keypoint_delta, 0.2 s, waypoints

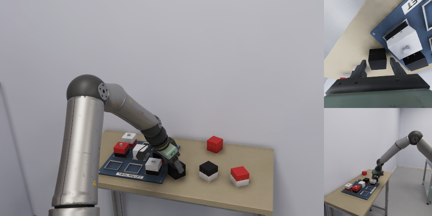R 16 725 1077, 35 90 25, -59 0 81, 70. Base. Camera 775, -2 41 91, 100 4 0

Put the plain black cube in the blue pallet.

R509525506501499500500499500 B499500500
